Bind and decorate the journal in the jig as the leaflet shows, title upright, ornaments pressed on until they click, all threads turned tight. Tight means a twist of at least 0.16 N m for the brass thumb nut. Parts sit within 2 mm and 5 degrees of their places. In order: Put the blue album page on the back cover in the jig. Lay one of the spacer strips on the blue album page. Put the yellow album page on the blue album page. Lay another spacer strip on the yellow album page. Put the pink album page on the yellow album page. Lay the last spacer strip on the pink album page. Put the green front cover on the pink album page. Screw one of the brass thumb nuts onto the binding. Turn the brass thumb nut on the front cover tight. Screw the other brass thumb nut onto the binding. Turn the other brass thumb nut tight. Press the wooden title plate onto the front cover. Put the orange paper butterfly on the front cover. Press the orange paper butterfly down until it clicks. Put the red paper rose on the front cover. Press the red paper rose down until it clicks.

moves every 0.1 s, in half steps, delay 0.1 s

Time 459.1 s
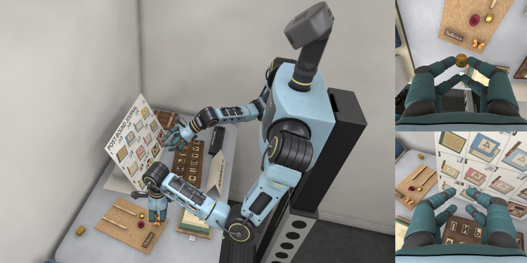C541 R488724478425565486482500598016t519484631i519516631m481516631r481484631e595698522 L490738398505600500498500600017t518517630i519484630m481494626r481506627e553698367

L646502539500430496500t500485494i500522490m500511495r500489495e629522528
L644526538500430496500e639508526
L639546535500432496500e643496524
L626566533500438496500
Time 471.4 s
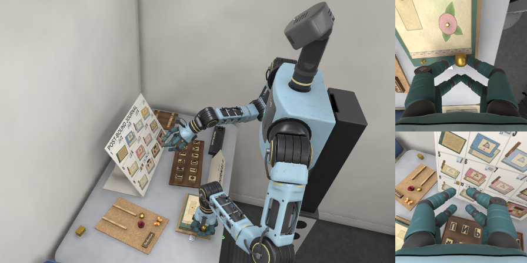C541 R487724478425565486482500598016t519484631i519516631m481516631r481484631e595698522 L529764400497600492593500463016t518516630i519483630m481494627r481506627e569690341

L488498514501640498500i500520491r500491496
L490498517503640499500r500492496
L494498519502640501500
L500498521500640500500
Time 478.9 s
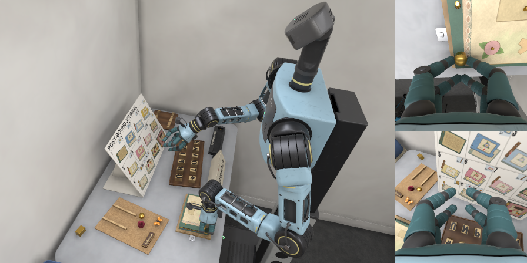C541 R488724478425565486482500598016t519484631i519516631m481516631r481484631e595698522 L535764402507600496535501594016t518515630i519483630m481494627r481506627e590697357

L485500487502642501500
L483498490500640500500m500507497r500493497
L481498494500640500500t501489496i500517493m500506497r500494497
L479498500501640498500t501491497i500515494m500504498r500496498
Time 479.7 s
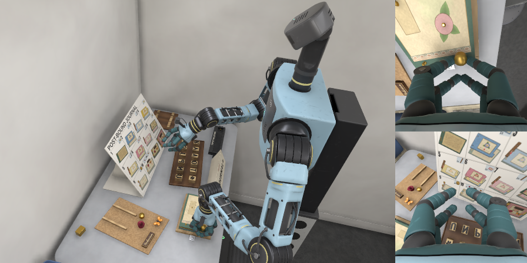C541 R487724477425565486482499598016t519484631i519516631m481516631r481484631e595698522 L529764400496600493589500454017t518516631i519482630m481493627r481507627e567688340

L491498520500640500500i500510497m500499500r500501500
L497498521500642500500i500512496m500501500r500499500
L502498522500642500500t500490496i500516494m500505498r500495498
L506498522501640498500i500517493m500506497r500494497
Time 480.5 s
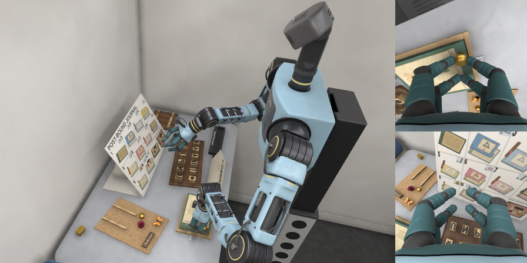C541 R487724478425565486482500598016t519484631i519516631m481516631r481484631e595698522 L527764407493600505444500417017t518516631i519483630m481494627r481506627e551680336

L521500507500640500500
L523498504500642500500t500491497i500514495m500503499r500498499
L524498498498642499500t500492497i500513495m500502499
L524498495498640499500i500512495m500501499r500499499
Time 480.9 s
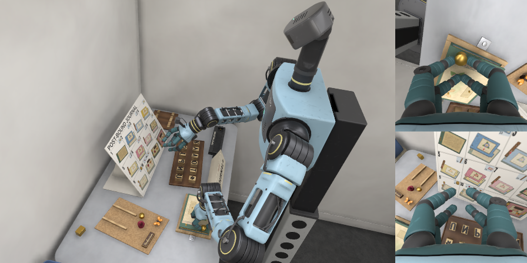C541 R487724478425565486482500598016t519484631i519516631m481516631r481484631e595698522 L530764409499600508401500487017t518516631i519483630m481494627r481506627e545677336

L521498491498632499500i500512496m500501500r500499500
L514498492500594500500
Lt500491497i500513495m500503499r500497499
L502498497500516500500
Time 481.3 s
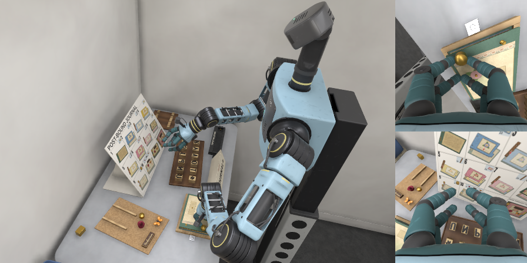C541 R487724478425565486482500598016t519484631i519516631m481516631r481484631e595698522 L534764408505600506420500560017t518516631i519483630m481493627r481507627e540674337

Lr500498499
Lt500492497i500512495m500501499
Lt500494498i500508497r500499500
L498498499500492500500t500498499i500503499m500501500
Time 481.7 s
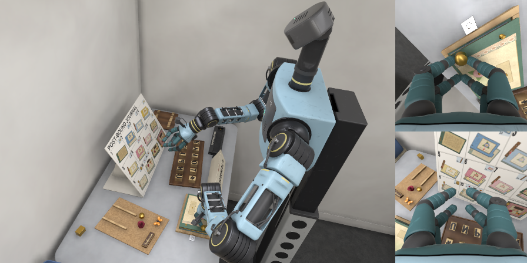C541 R487724478425565486482500598016t519484631i519516631m481516631r481484631e595698522 L534764408506600506425500566017t518516631i519483630m481493627r481507627e540674337

L498498499500484500500t500501500i500499500m500499500r500501500
L496498502500464500500t500503500i500497500m500497500r500503500
L494498503499444502500t500504500i500496500m500496500r500505500
L488500505499412502500m500496500
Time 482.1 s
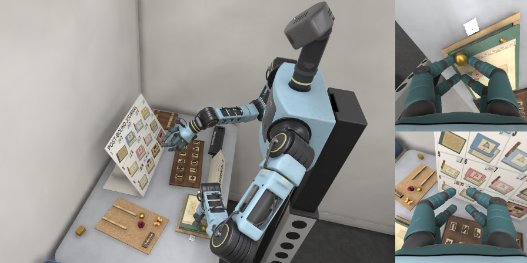C541 R487724478425565486482500598016t519484631i519516631m481516631r481484631e595698522 L533764408505600507417500556022t518519631i519481630m481491627r481508628e540674337

L485500505500384500500i500499500m500495501r500505501
L482500503500366500500m500493502r500507502
L482498499500360500500m500492503r500508503
L482498495500360500500i500500501m500493503
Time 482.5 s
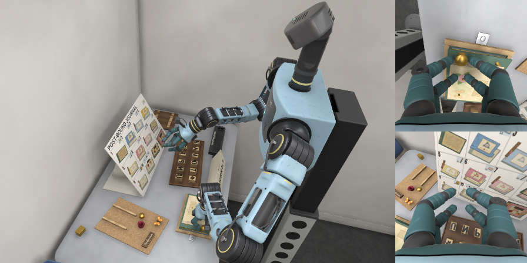C541 R487724478425565486482500598016t519484631i519516631m481516631r481484631e595698522 L530764408500600508400501491026t518522631i519479630m481485629r481515629e544676336

L483498490500360500500m500495502r500505502
L486500485500358500500m500497501
L488500484499358502500
L492500482499358502500
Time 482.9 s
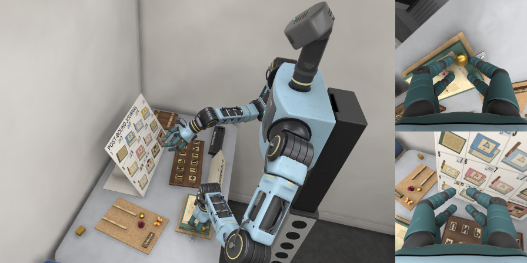C541 R487724478425565486482500598016t519484631i519516631m481516631r481484631e595698522 L527764406494600505441501419026t518522631i519479631m481480631r481520631e550680336

L497498480499360502500m500499500r500501500
L502498480500360500500
L506498481500360500500e537520507
L511500481500358500500
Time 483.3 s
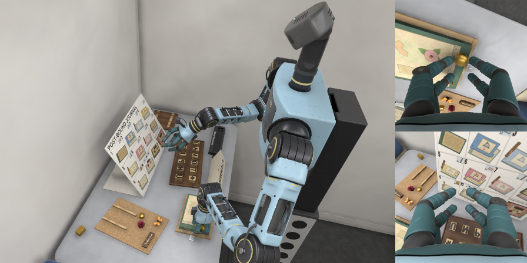C541 R487724478425565486482500598016t519484631i519516631m481516631r481484631e595698522 L526764403493600499521501402026t518522631i519479631m481479631r481521631e557683337

L514500483499358502500
L517500487499358502500
L519500490500360500500
L522500494500360500500
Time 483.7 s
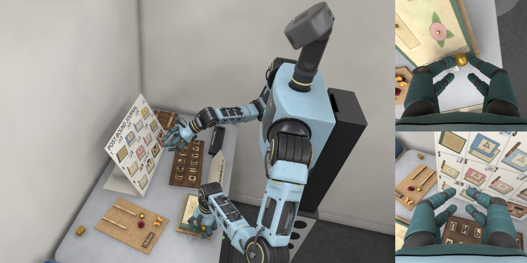C541 R487724478425565486482500598016t519484631i519516631m481516631r481484631e595698522 L529764400496600494587501452026t518522631i519479631m481479631r481521631e565687339

L523500497498360499500
L524500502497360501500
L521498507497360501500
L519498511499360502500e567524552
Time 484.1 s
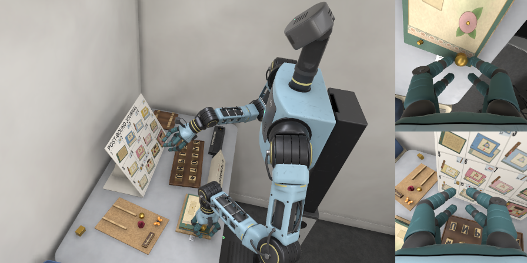C541 R487724478425565486482500598016t519484631i519516631m481516631r481484631e595698522 L532764400503600493594500533026t518522631i519479631m481479631r481521631e576692344

L517498514499358502500e566520558
L513500517499358502500
L511500520500360500500
L507500520500360500500
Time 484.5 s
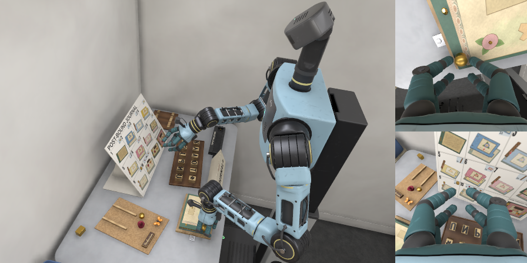C541 R487724478425565486482500598016t519484631i519516631m481516631r481484631e595698522 L535764402507600497537500593026t518522631i519479631m481479631r481521631e587696354

L502500522498360499500e560508592
L497500521497360501500e551504596
L494500519497368501500e543498594
L496500511499408502500
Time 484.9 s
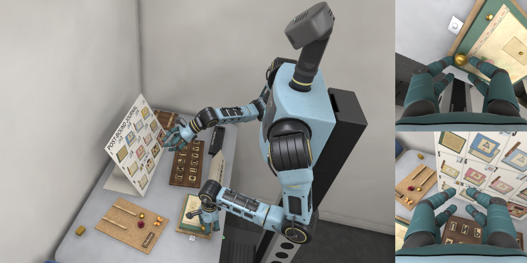C541 R487724478425565486482500598016t519484631i519516631m481516631r481484631e595698522 L535764406508600504455500589026t518522631i519479631m481479631r481521631e598698370

L497498505500452500500
hold
hold
L501500498
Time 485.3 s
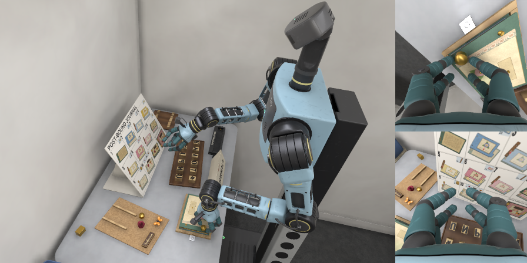C541 R488724478425565486482500598016t519484631i519516631m481516631r481484631e595698522 L534764407506600506430500571026t518522631i519479631m481479631r481521631e602697378

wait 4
L501500498
hold
hold
Lt501495500i500506500m500505500r500495500
L501500498499502502500
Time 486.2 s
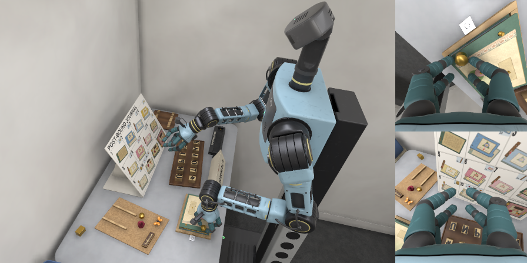C541 R487724478425565486482500598016t519484631i519516631m481516631r481484631e595698522 L534764407506600506430500572026t518522631i519479631m481479631r481521631e602697378

L501500498499504502500t500495500i500505500r500495500
L501500498500506500500t500497499i500505498m500504499r500496499
L502500497500510500500t500492496i500513494m500511495r500488495
L504500498500518500500t500487494i500521490m500518491r500481491
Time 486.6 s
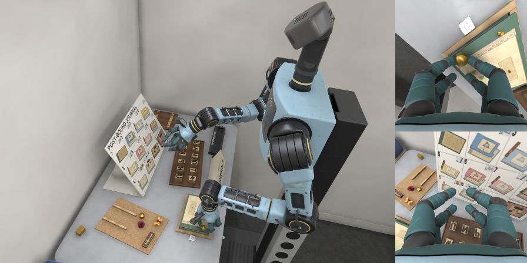C541 R488724478425565486482500598016t519484631i519516631m481516631r481484631e595698522 L534764407506600505432500573019t518518631i519483631m481484631r481516631e602697378

L505498496500532500500t500486494i500521490m500517492r500483492
L506498494500552500500t500485494i500522490m500512494r500488494
L505498487500584500500m500510496
L507498483500614500500t500486495e456500415
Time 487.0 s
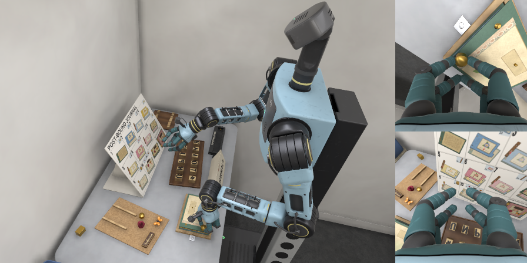C541 R487724478425565486482500598016t519484631i519516631m481516631r481484631e595698522 L535764406507600503450501587016t519517630i519484630m481494626r481505626e600697374

L503498479500632500500e444496404
L501500478500638500500e437490404
L497500477501640498500
L493500480501640498500
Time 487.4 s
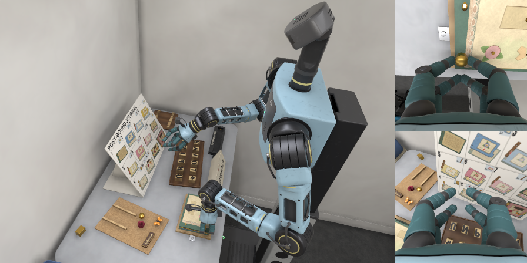C541 R487724478425565486482500598016t519484631i519516631m481516631r481484631e595698522 L535764403507600497525501597016t519517630i519484630m481494627r481506627e592697360

L489498482501640498500
L487498486501640498500
L484498488501640498500
L482498492502640501500
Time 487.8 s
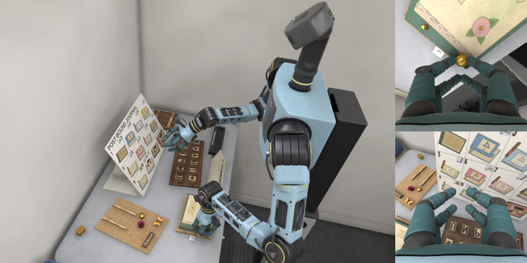C541 R487724478425565486482500598016t519484631i519516631m481516631r481484631e595698522 L533765400503600492589501546016t519517630i519484630m481494627r481506627e580694348

L481498496502640501500
L483498502501640498500
L483498506501640498500
L484498512501640498500
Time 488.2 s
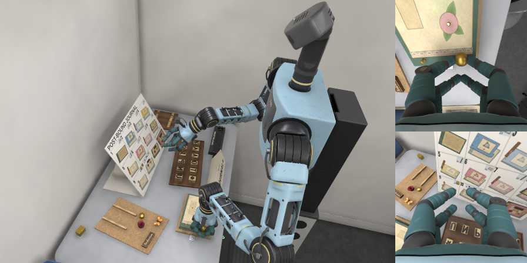C541 R487724478425565486482500598016t519484631i519516631m481516631r481484631e595698522 L529765400497600493593500464016t519516630i519484631m481494627r481506627e569689340

L488498514500640500500
L490498517500640500500
L495498518500640500500i500521491m500508496r500491496
L498498520501642498500
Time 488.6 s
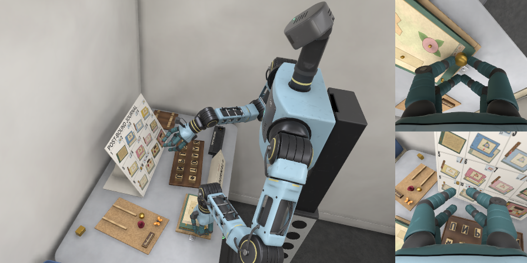C541 R487724478425565486482500598016t519484631i519516631m481516631r481484631e595698522 L526765402492600497535500406016t519516630i519484631m481494627r481506627e560685337

L503498520500642500500
L507498520500642500500t500488496r500492497
L512498519500640500500t500489496i501520491m500507497r500493497
L514498515500640500500i501520492m500506497
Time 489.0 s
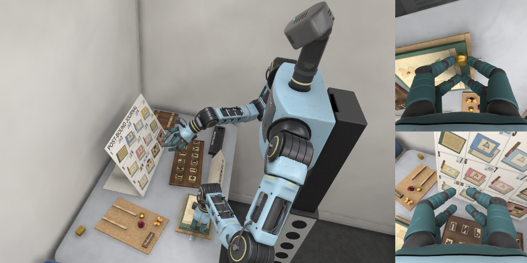C541 R487724478425565486482500598016t519484631i519516631m481516631r481484631e595698522 L527765406493600504453500412016t519516630i519483631m481494627r481506627e553681336

L518498513500640500500t500490496i501519492m500505498r500494497
L520498509500642500500t500491497i501518493m500504498r500495498
L523498504500642500500i501517493r500496498
L523498499498642499500i501516493m500504498
